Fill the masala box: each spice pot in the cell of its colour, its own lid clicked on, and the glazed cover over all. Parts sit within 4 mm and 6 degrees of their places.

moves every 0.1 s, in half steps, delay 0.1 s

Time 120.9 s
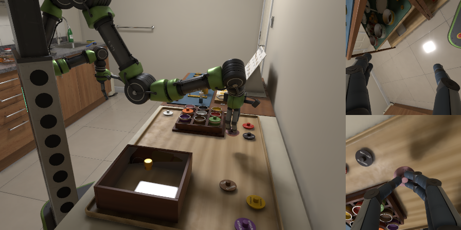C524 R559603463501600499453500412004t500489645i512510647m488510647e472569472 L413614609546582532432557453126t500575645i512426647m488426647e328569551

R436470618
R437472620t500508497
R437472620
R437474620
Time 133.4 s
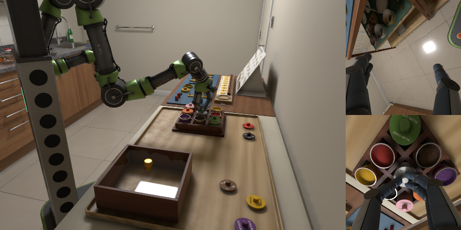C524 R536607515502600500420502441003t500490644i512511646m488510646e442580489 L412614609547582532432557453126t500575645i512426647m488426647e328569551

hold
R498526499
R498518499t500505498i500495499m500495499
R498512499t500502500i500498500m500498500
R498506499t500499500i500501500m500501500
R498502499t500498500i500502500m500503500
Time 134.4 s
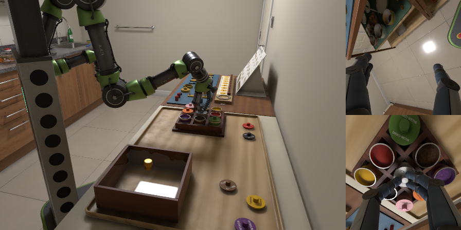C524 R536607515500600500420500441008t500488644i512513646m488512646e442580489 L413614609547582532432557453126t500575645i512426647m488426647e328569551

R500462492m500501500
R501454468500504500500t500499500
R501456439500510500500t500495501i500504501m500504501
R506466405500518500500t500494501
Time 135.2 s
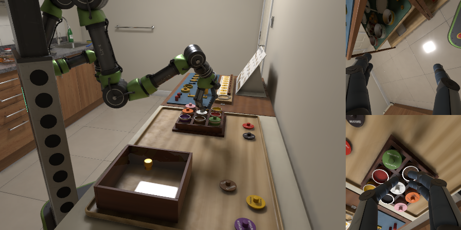C524 R538598496500600500413500450021t500480645i512518647m488518646e445580486 L413614609547582532432557453126t500575645i512426647m488426647e328569551

R508498360498526501500t500497500
R508498360498526501500
R508500360498524501500i500501500
R508500360498524501500
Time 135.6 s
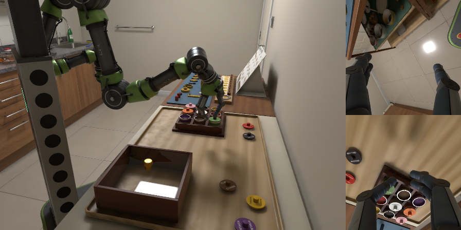C524 R540598473500600501407500463029t500476645i512523647m488522646e447579482 L413614609547582532432557453126t500575645i512426647m488426647e328569551

R510500360498524499500
R508500360498526499500
R508500360498526499500
R508498360500526500500
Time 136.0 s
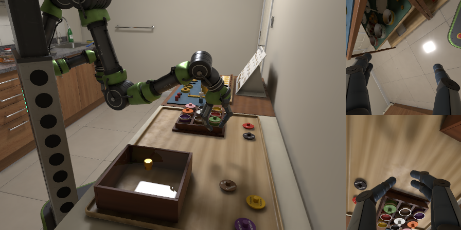C524 R541598450500600500403500477030t500476645i512523647m488523646e452578476 L413614609547582532432557453126t500575645i512426647m488426647e328569551

R508498360500526500500
R508498360500526500500
R508498360498524501500
R508498360498524499500
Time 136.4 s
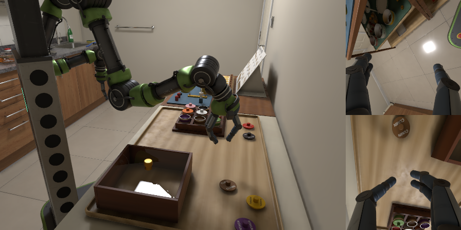C524 R543598426500600501400500492030t500476645i512523647m488523646e458574467 L413614608547582532432557453126t500575645i512426647m488426647e328569551

R508498360498524499500
R508498362498526499500
R508498362498526501500
R508498362498526501500
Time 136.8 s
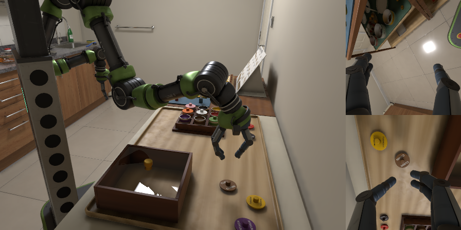C524 R545599403500600501400500506030t500476645i512523647m488523646e464569456 L413614608547582532432557453126t500575645i512426647m488426647e328569551

R508498360498526501500
R508500362498524499500
R508504369499524498500
R507512386499520498500
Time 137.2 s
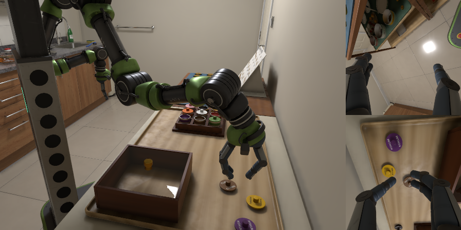C524 R547599380499600500402499521030t500476645i512523647m488523646e470560443 L413614608547582532432557453126t500575645i512426647m488426647e328569551

R505520407498518499500
R502530443
R501534473
R498528492
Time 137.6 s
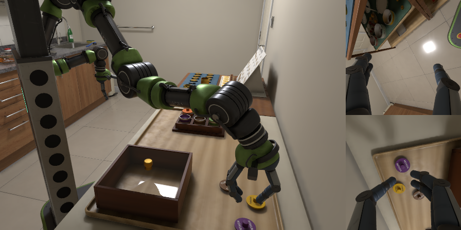C524 R548602363500600500405500531030t500476645i512523647m488523646e474550433 L413614608547582532432557453126t500575645i512426647m488426647e328569551

R498518501
hold
R499504502
hold
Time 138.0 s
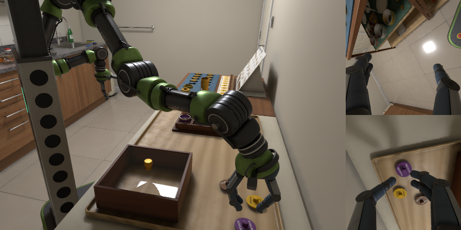C524 R548606361500600500405500531030t500476645i512523647m488523646e475549433 L413614608547582532432557453126t500575645i512426647m488426647e328569551

hold
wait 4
R497498503
hold
hold
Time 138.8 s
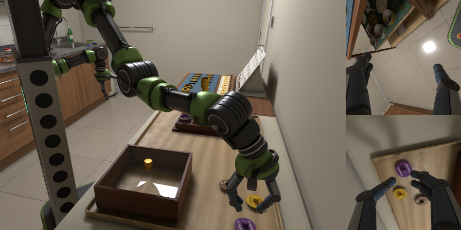C524 R548606362500600500405500531030t500476645i512523647m488523646e475549433 L413614608547582532432557453126t500575645i512426647m488426647e328569551

R499496502
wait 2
R501514502
R501532502t500503499i500497499m500497499
R501550502t500503500i500496500m500497500
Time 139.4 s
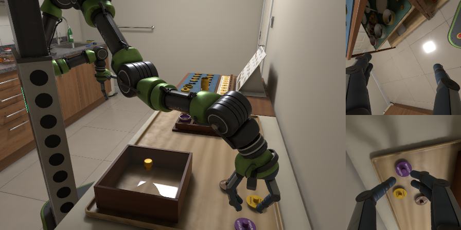C524 R548607362500600500405500531030t500476645i512523647m488523646e474550433 L413614608547582532432557453126t500575645i512426647m488426647e328569551

R501558502t500502500i500498500m500499500
R499556502t500504499i500497499m500497499
R499546502t500504500i500495500m500496500
R499530502
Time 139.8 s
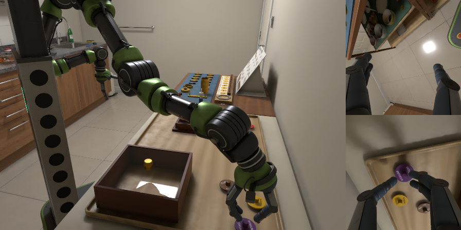C524 R548616362500600500405500531025t500479645i512520646m488521646e475549432 L413614608547582532432557453126t500575645i512426647m488426647e328569551

R498516501t500503501m500497501
Rt500503501i500496501m500496501
R498500501t500504500i500495500m500496500
Rt500505500i500495500m500495500
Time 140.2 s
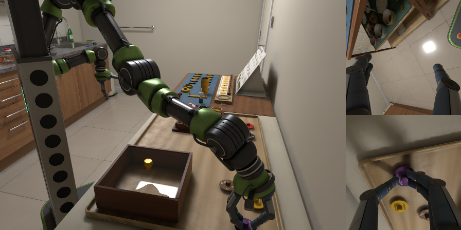C524 R549620362500600500405500531016t500483645i512515647m488517647e476548432 L413614608547582532432557453126t500575645i512426647m488426647e328569551

Rt500505500i500494500m500495500
Rt500505500i500495500m500495500
Rt500505500i500499500m500495500
R499492502t500499500m500494500
